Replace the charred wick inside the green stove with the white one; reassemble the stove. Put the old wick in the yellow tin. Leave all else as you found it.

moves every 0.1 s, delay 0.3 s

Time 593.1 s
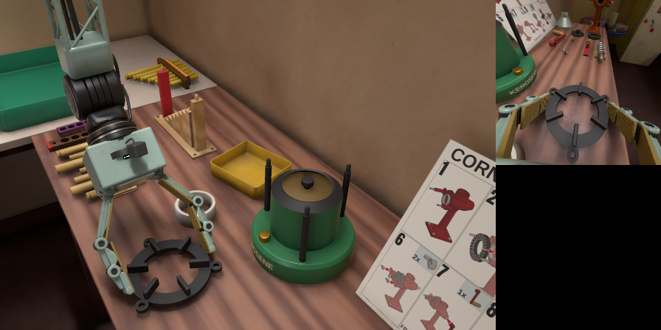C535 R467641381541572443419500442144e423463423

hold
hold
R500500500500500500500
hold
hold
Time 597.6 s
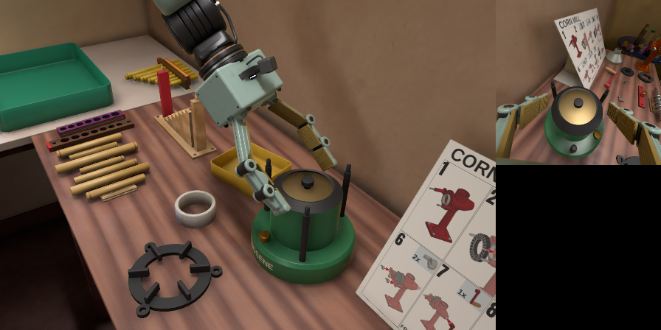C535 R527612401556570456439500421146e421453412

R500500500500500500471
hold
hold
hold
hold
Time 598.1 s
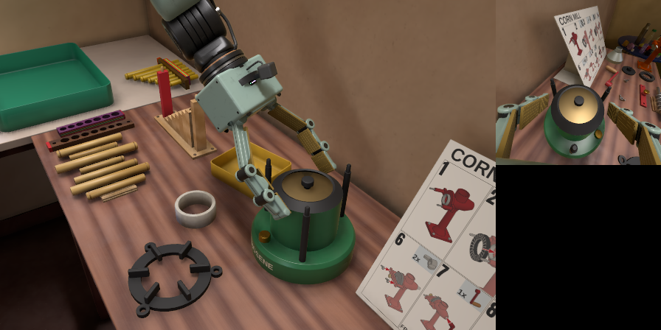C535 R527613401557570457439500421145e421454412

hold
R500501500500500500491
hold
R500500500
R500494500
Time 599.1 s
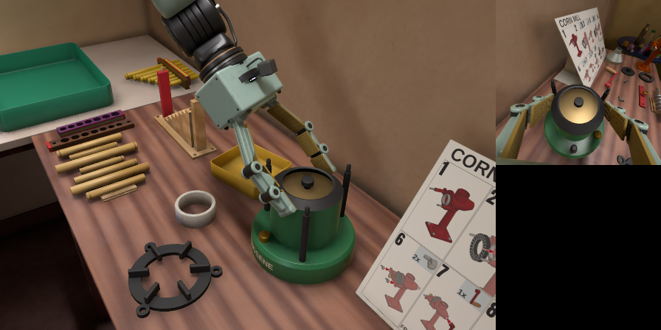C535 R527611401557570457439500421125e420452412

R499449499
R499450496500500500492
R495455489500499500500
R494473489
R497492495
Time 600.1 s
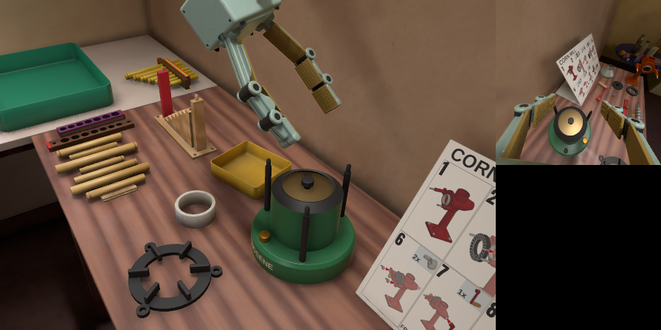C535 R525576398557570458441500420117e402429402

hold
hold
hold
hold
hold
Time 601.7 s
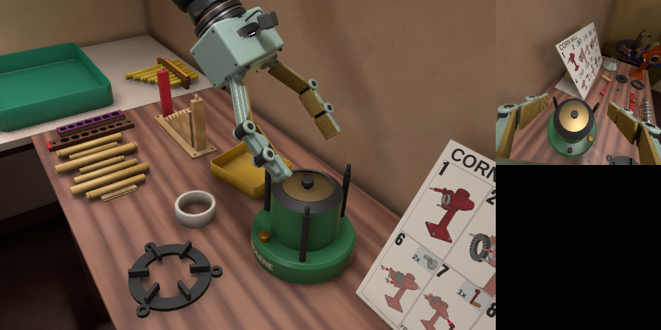C535 R527595400556570456439500421146e413442408

R499517500
R500513500
R500507500
hold
hold
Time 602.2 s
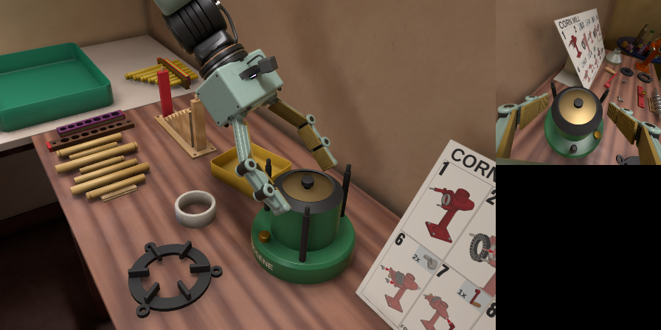C535 R527612401556570456439499421146e421453412

R500499500500500500471
R500500500
hold
hold
hold
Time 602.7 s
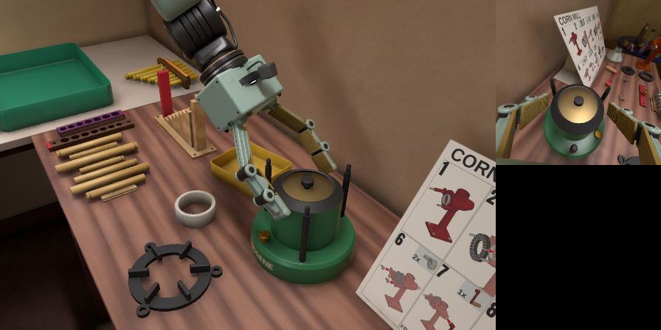C535 R527613401556570456439500421146e421454412

hold
hold
hold
R500499500
R500494500
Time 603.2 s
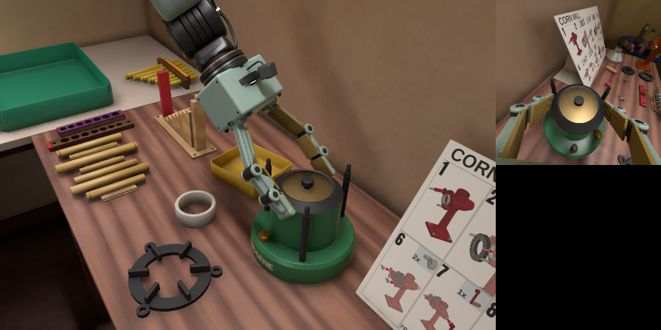C535 R527613401556570456439500421125e421454412

R500486500
R500474500
R500465500
R499456500
R500450500
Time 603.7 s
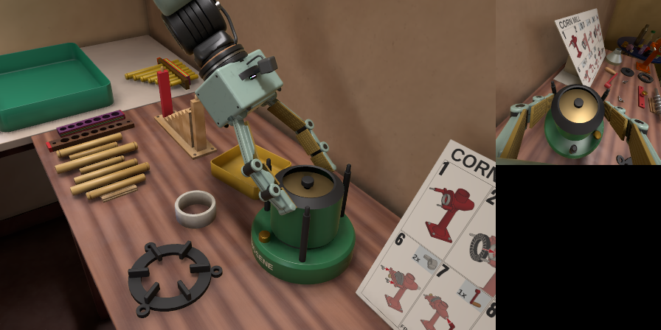C535 R527609401557570456439500421125e420453412

R499447499500500500500
R499448497
R494451488500499499500
R487456478500498499500
R480468465500497500500
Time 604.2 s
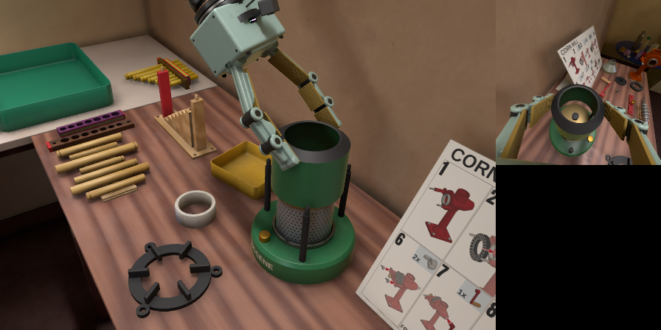C535 R527585400556571457440500420125e409438407

R475482457500497501500
R474500453499497501500
R473513454499497500500
R476527458499497500500
R479538464499497501500
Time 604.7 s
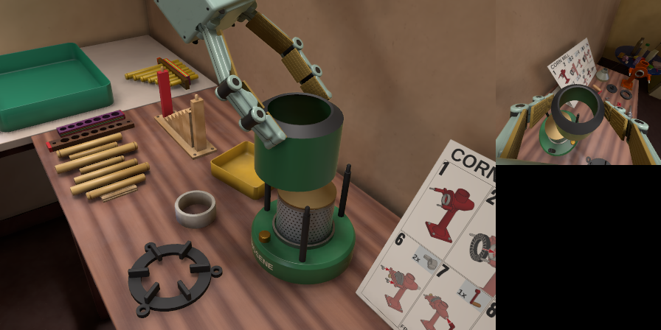C535 R519568387559570460444501417125e395421394

R484546472499497502500
R487550478499497502500
R490553483499497501500
R492555487500497501500
R495553492500497501500
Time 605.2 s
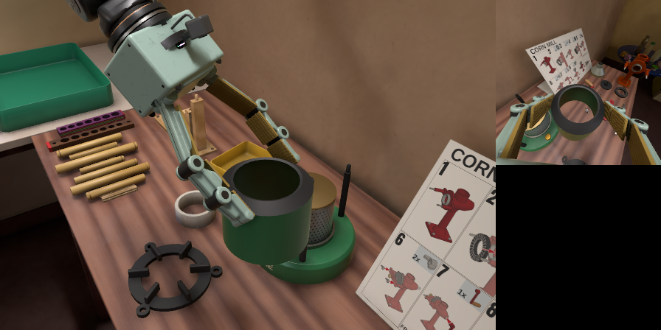C535 R507583367563570465450501413125e399421383

R497549495500497501500
R498537498
R498525499
R498511500
hold
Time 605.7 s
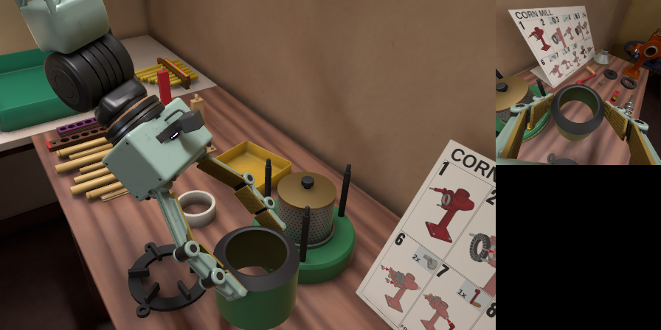C535 R504614360564570468456500410125e418439381

hold
hold
R500504500
R500509500500499499500
R500512500
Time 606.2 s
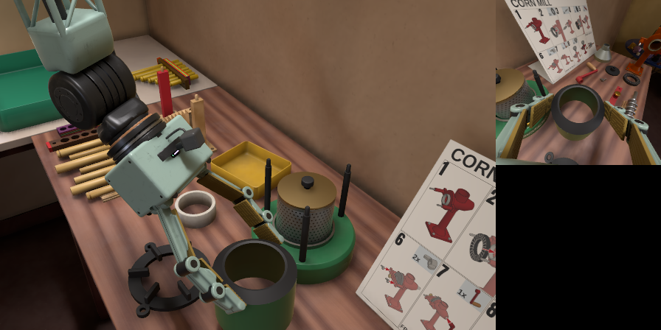C535 R503618360564570469456500410125e423444382

R500513500
R499512500
R500509500
R500504500
R500502500500500501521
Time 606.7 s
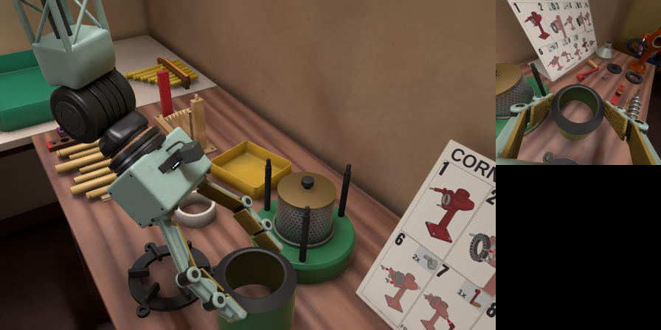C535 R503624360565570469457500410125e426448382

hold
hold
R500500500
hold
hold
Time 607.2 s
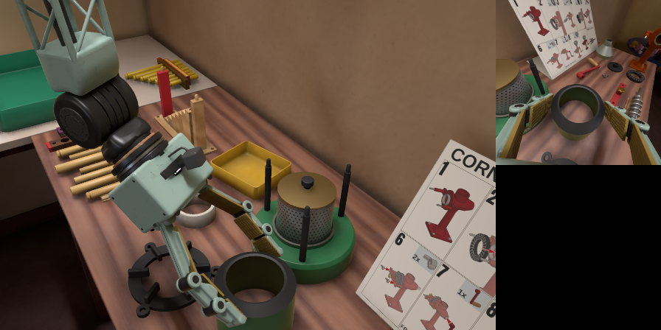C535 R503626360564570469457500410133e428450382

R500499500
R500491500
R500481501
R502467505500502500500
R505458511500503500500
R511455522500504501500
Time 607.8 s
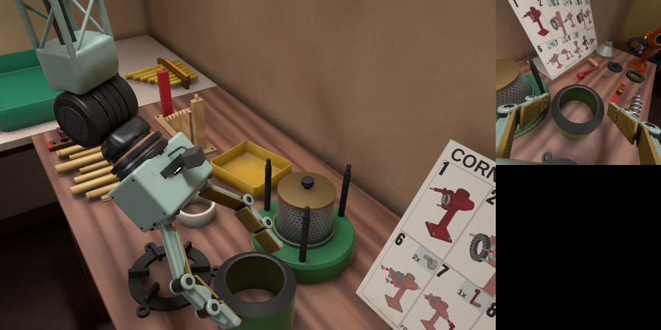C535 R503625360564570469457500410146e427449382

R516459532501506501500
R520466540501507501500
R521471544500506501476
R523477547500506501500
R523483548501506501500
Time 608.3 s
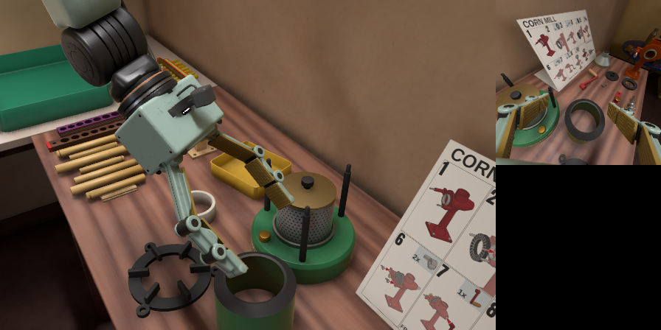C535 R508604369562571466452501412146e413435387

R522490548501505501500
R520496543500504500500
R515504532500503499500
R510509519
R505506507
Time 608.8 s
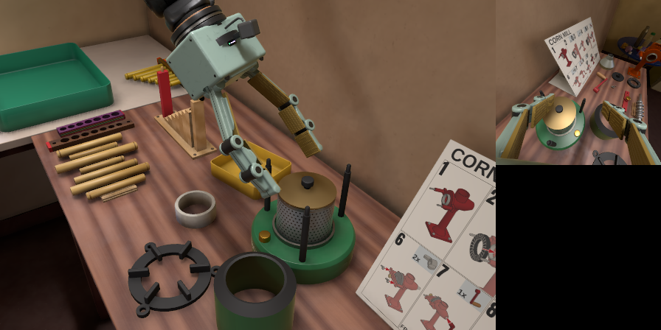C535 R519593393555573460442499419122e409435402

hold
R500500499
hold
R500501499
R502506498
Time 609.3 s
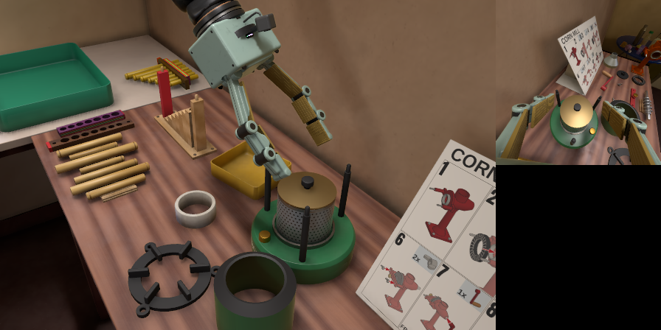C535 R524595403554573458439499421122e411441409

R504514497
R506525496501500500500
R506533495
R503539497
R501539500
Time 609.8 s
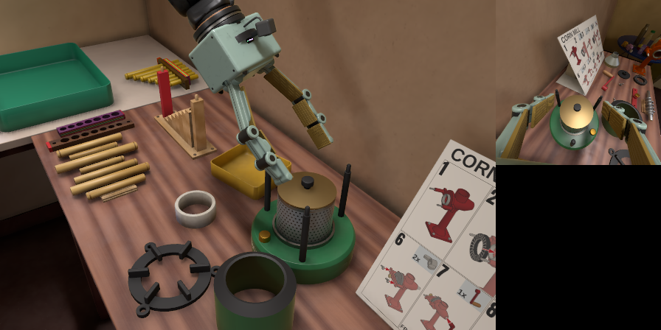C535 R525598402554573458439500420122e413443409

R500532501
R500525500
R499518500
R500514500
R500507500
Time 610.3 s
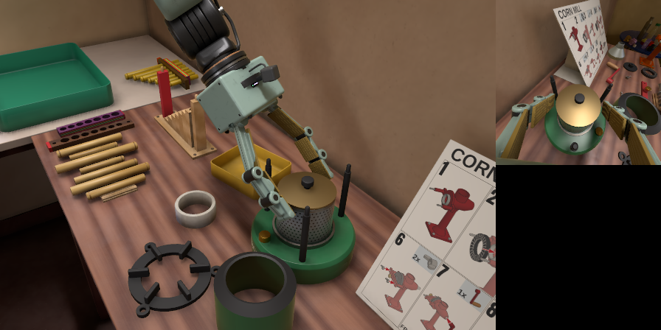C535 R527615401554573459439500421122e422455411

hold
hold
R500500500500500501471
hold
R500500500500500500500
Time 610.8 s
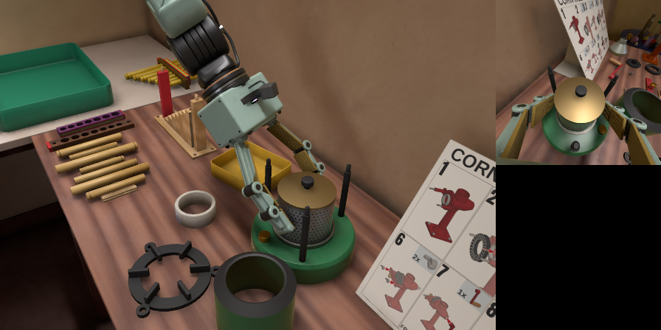C535 R527622401555573459439501420122e425459412

hold
hold
hold
hold
hold
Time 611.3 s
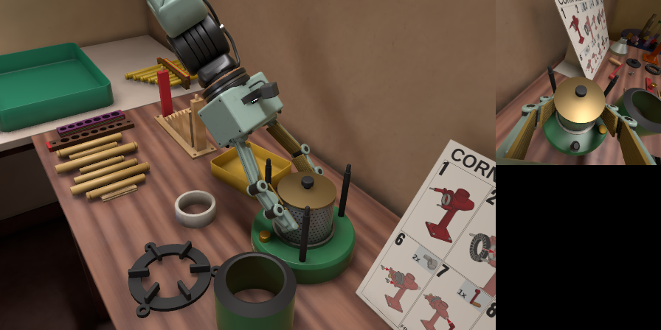C535 R526622401554573459440500420101e425459412

R500499500
R500494500
R500487500
R500478500
R500469500
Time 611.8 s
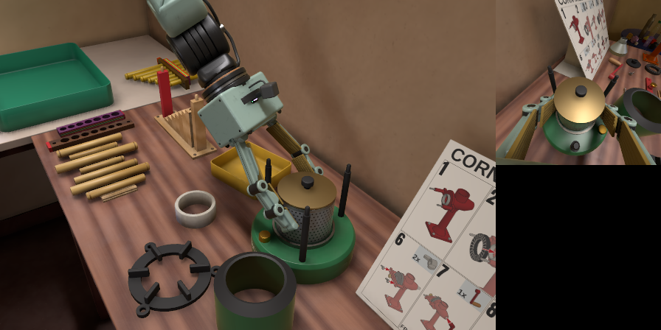C535 R526622401554573459440500420100e425459412

R500460500
R500454500
R497451500
R494451501
R486455503
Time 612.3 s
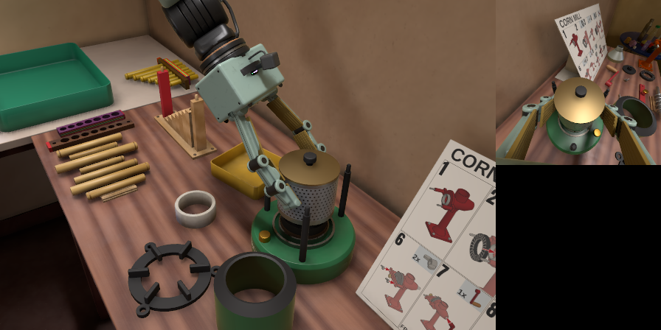C535 R527607401555573459440501420100e419450410

R477462504
R464475506499501500500
R455487507
R450499508
R448507508
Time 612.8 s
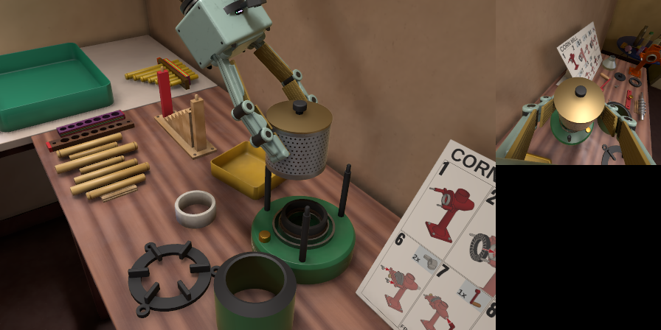C535 R519584402555573460440501420100e405433406

R449513508
R449517508500502502500
R450521508
R451523507499502502500
R452524507
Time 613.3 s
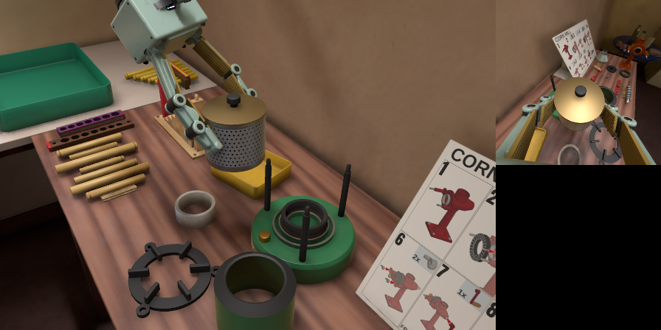C535 R495585406556572459440501420100e392424410

R453526507
R453527507500502502500
R453529507
R454530507
R455531507
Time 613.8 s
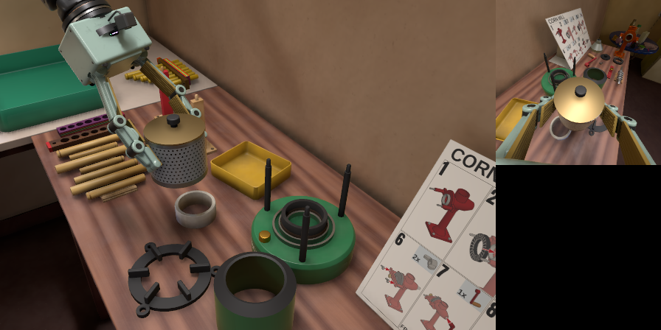C535 R467598411555572458439501421100e387425421

R456532506
R457533506
R462533506
R467532505
R477527503500501502500
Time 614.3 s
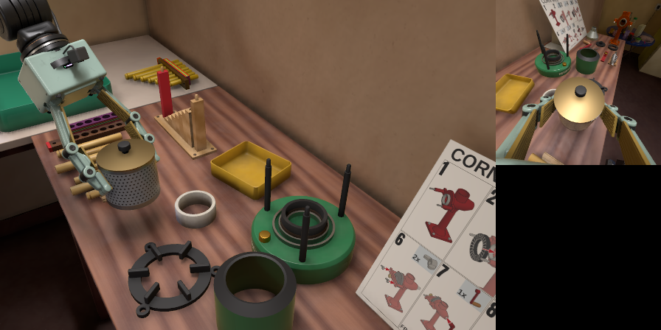C535 R445612414555572458438501421100e385434437

R488520502
R496510501
R499503500501501501500
hold
hold
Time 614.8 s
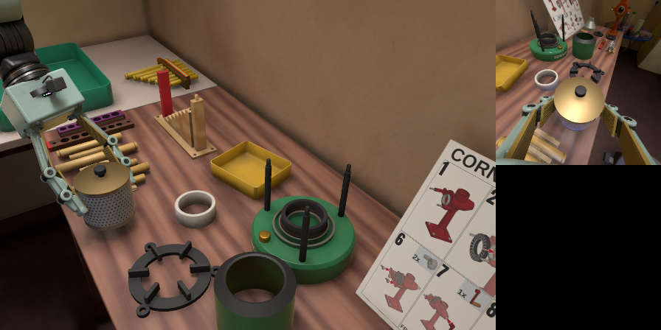C535 R431627417554573457438500422100e386447453

hold
R499504500
R499509500
R499512501
R499512501
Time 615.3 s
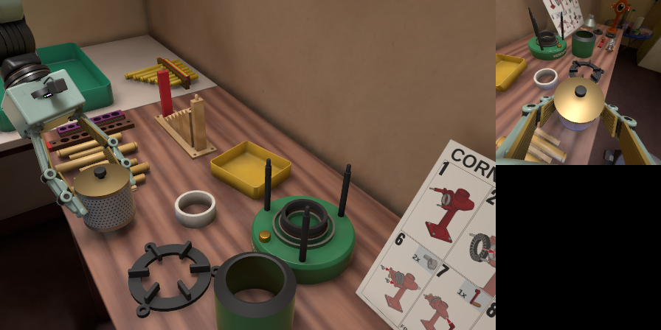C535 R431628417553573457437500422100e386447453

R500511500
R500509500
R500505500
R500502500500500500522
hold
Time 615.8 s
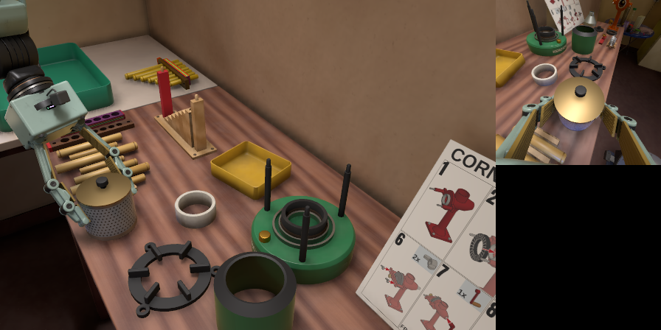C535 R431634417553573457437500422100e389454457

hold
hold
hold
hold
R499499500
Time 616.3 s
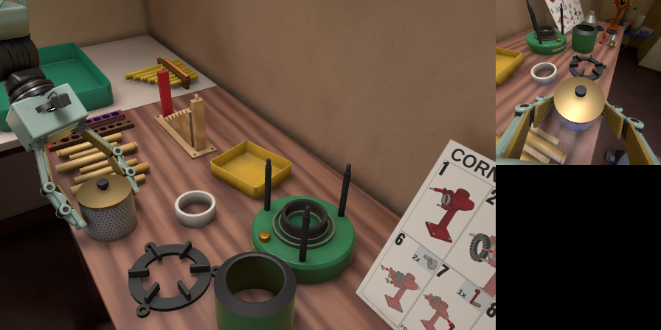C535 R431635417553573457437500422122e390455458

R499492500
R500482500
R501469500
R502460500
R506454499
R514452498499501500500
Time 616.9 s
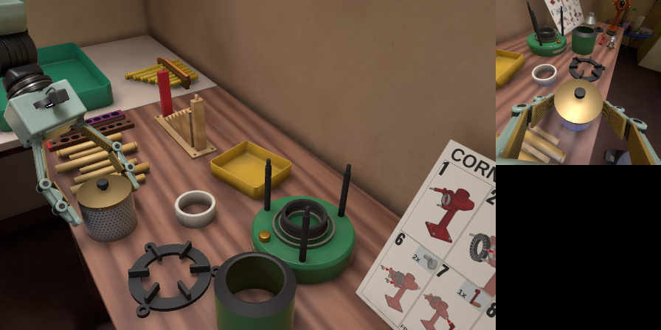C535 R430633417553573457437500422122e388452456

R526457496499502499500
R537464495499503499500
R546473493499504499500
R550478493499504498500
R552484493498503498500
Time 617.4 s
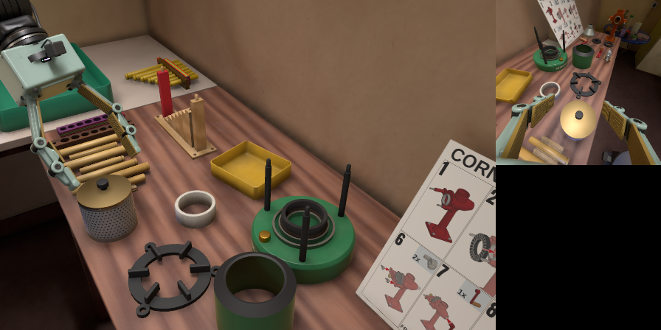C535 R436608416553573457437500423122e378430439

R554487493498503497500
R555491493499503497500
R554493493499503497478
R555495493499502497500
R555496493499502497500
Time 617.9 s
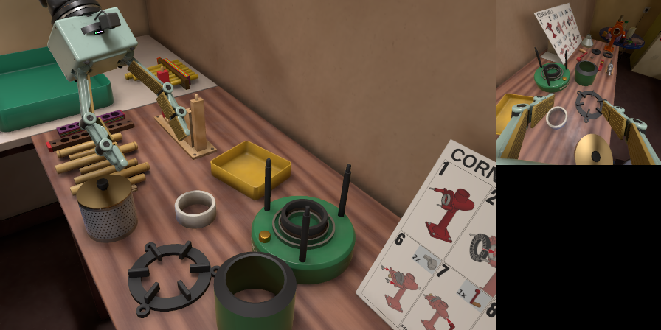C535 R462597412549573452431499428122e385426425

R555497492499502497500
R555499492499502497500
R555501493499502496500
R554501493499501496500
R552502493499501497500
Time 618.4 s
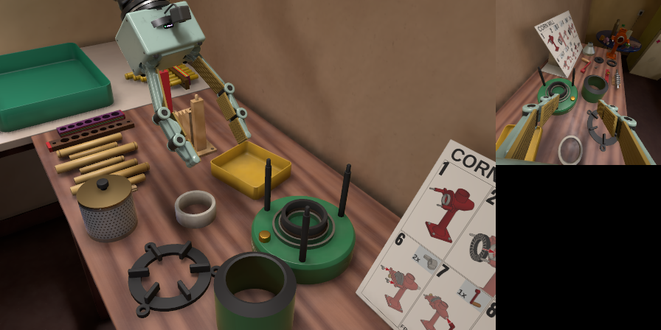C535 R488594409547572448427499432100e398433419

R548503493
R537503495499500497500
R525502497
R512502500
R504502499
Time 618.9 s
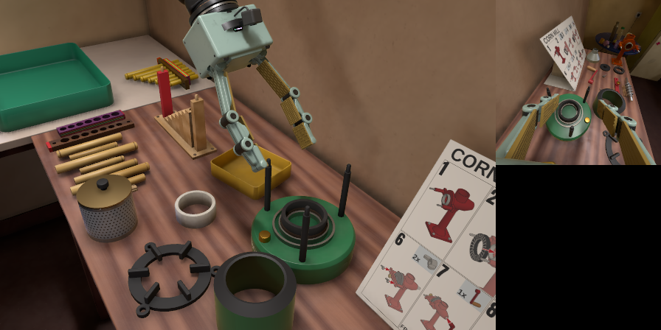C535 R516594405544571445423499436100e412445416

hold
hold
R502508498
R504516496
R505528494
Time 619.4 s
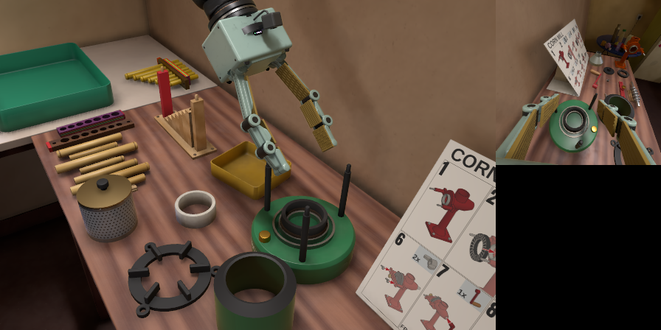C535 R525595403546569444423500436100e415448416

R504536495
R503542497
R501542499
R500536501
R500529501
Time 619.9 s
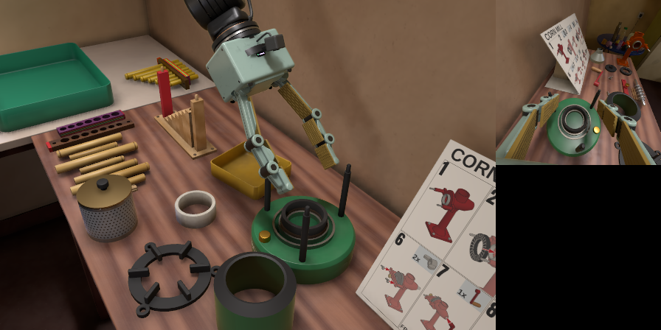C535 R526603402546569444423500436100e420455417

R500521500
R499515500
R499508500
hold
hold
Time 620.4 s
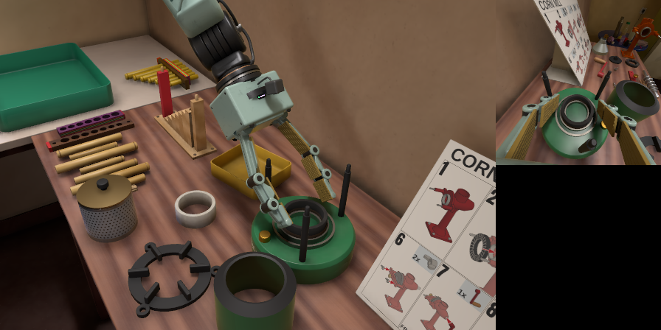C535 R527623401546569444423500436100e427468420

R500499500500500500472
hold
hold
hold
hold
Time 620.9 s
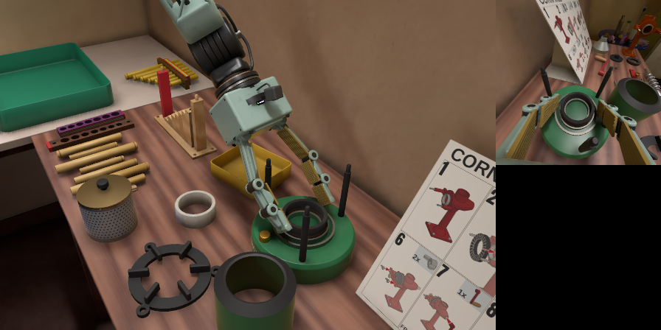C535 R527625401546569444423500436100e428469420

hold
R500500500500499500500
R500500500500495500500
R500498499500491500500
R500497499500488500500
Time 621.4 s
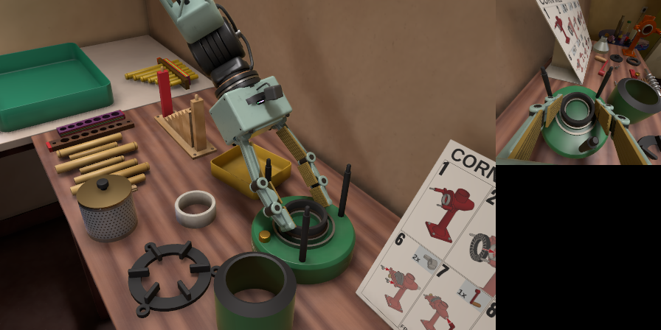C535 R527625401547569444423500436083e428469420

R499496499500487500500
R499495499500488501500
R500495499500488501500
R500495498501488501500
R500494498501488501500
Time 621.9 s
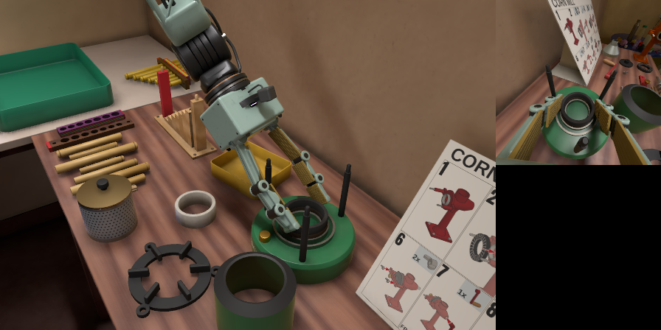C535 R527624401556568453435501424083e426464417

R499494499500488501500
R500494499500488501500
R500493500
R499493500501497500500
R499496501500500500500
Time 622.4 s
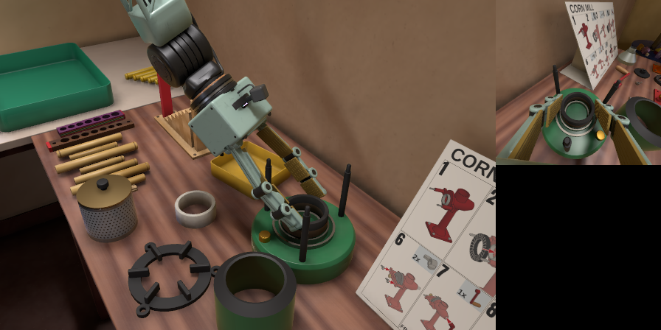C535 R527622401564569466453500412083e425457410

hold
hold
hold
R500491500
R500481500
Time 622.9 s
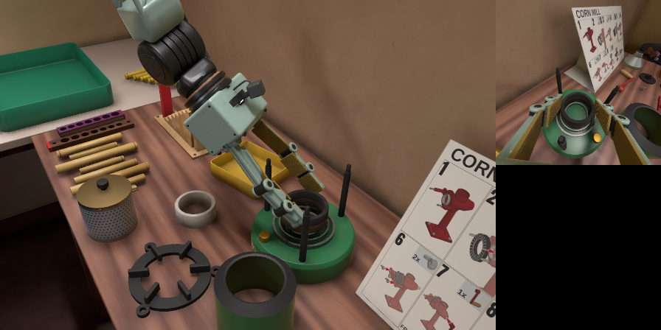C535 R526619401566569470459500409083e423454407

R500468500
R500459500
R499452502500499500500
R497451506500497500500
R493459516500495500500
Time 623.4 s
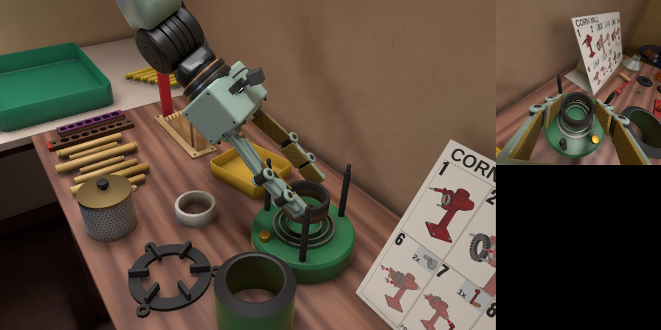C535 R526612401566569470459500409083e420449406

R489470527500493500500
R484485539499491500500
R481497546499489500500
R480509550500487500500
R480516550501486500500
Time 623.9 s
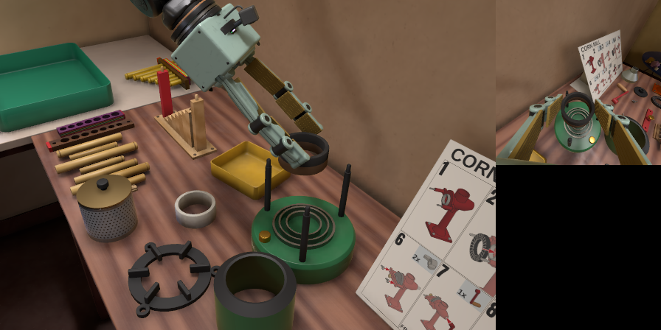C535 R523589407568569476466501406083e405433403

R480522548501486500500
R480525547501486501500
R481528546501487501500
R482531544501487501500
R483533540501489501500
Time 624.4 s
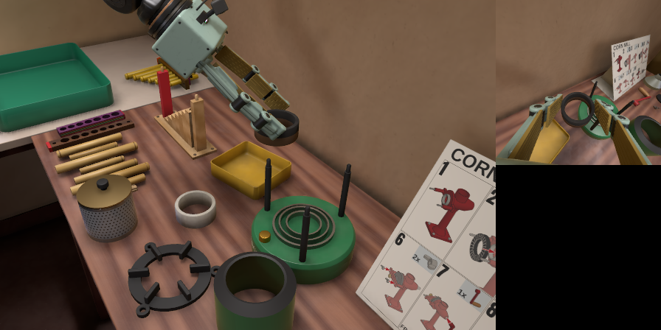C535 R513593433572568490487499401083e401433414

R486533533502491501500
R490529522502493501500
R496522511
R499512504
R500504500
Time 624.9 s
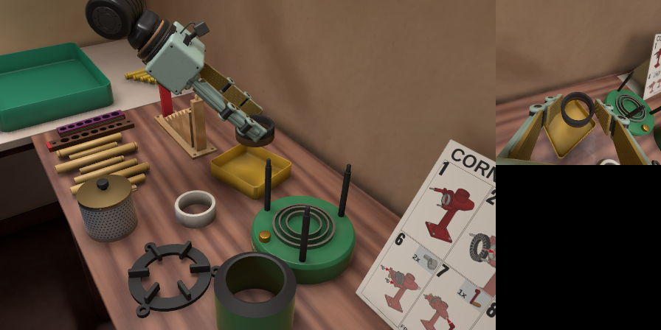C535 R504609455572569504506499400083e404442426

hold
hold
R500508500
R499517499
R500529499
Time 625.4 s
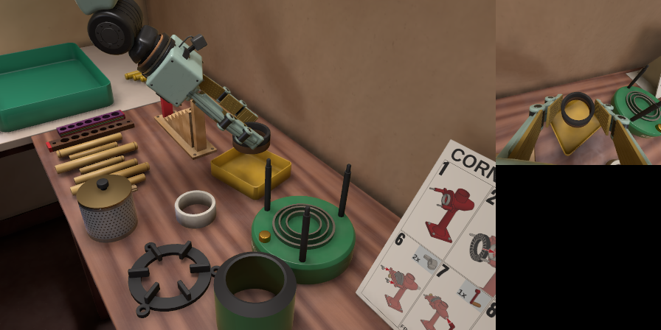C535 R503615457572569508510501400083e406446428

R500535499500500499500
R500535499
R499529500
R499521500
R500515500
